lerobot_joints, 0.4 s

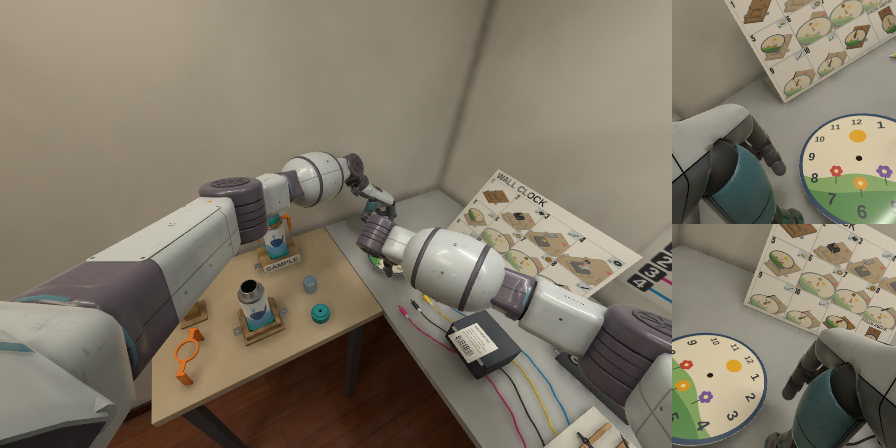R joints 78 14 -88 89 32 -103 130, 712 56 68, 11 9 -99, 58 -81 -1, 27, tips 22 25 153, 22 91 155, 9 54 93. L joints 84 24 -80 39 112 -56 -52, 901 176 65, -12 -8 -99, -58 82 0, 27, tips 21 -25 153, 22 -91 154, 9 -54 93. Torso joints 533. Base. Camera 150 32 718, 69 29 -66, 39 -92 0
{"right_j1.pos": 78.3, "right_j2.pos": 14.5, "right_j3.pos": -87.6, "right_j4.pos": 88.6, "right_j5.pos": 31.5, "right_j6.pos": -102.7, "right_j7.pos": 129.6, "right_grip.pos": 23, "right_thumb_x.pos": 21.7, "right_thumb_y.pos": 25.1, "right_thumb_z.pos": 153.1, "right_index_x.pos": 21.8, "right_index_y.pos": 90.5, "right_index_z.pos": 154.5, "right_middle_x.pos": 8.7, "right_middle_y.pos": 54.3, "right_middle_z.pos": 93.2, "left_j1.pos": 84.0, "left_j2.pos": 24.3, "left_j3.pos": -79.9, "left_j4.pos": 39.1, "left_j5.pos": 112.1, "left_j6.pos": -56.1, "left_j7.pos": -52.0, "left_grip.pos": 23, "left_thumb_x.pos": 21.4, "left_thumb_y.pos": -25.2, "left_thumb_z.pos": 153.2, "left_index_x.pos": 22.2, "left_index_y.pos": -90.9, "left_index_z.pos": 154.3, "left_middle_x.pos": 8.7, "left_middle_y.pos": -54.5, "left_middle_z.pos": 93.0, "t1.pos": 533.4, "forward.pos": 0.0, "left.pos": 0.0, "turn_left.pos": 0.0}

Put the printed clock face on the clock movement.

{"right_j1.pos": 77.7, "right_j2.pos": 14.2, "right_j3.pos": -88.0, "right_j4.pos": 84.8, "right_j5.pos": 30.3, "right_j6.pos": -100.2, "right_j7.pos": 128.4, "right_grip.pos": 23, "right_thumb_x.pos": 21.5, "right_thumb_y.pos": 24.8, "right_thumb_z.pos": 153.2, "right_index_x.pos": 21.7, "right_index_y.pos": 90.4, "right_index_z.pos": 154.6, "right_middle_x.pos": 8.7, "right_middle_y.pos": 54.3, "right_middle_z.pos": 93.5, "left_j1.pos": 83.2, "left_j2.pos": 21.5, "left_j3.pos": -79.2, "left_j4.pos": 35.3, "left_j5.pos": 111.9, "left_j6.pos": -55.8, "left_j7.pos": -54.4, "left_grip.pos": 23, "left_thumb_x.pos": 21.1, "left_thumb_y.pos": -25.1, "left_thumb_z.pos": 153.1, "left_index_x.pos": 21.8, "left_index_y.pos": -90.2, "left_index_z.pos": 154.7, "left_middle_x.pos": 7.9, "left_middle_y.pos": -54.5, "left_middle_z.pos": 92.6, "t1.pos": 533.3, "forward.pos": -0.1, "left.pos": 0.0, "turn_left.pos": 0.0}
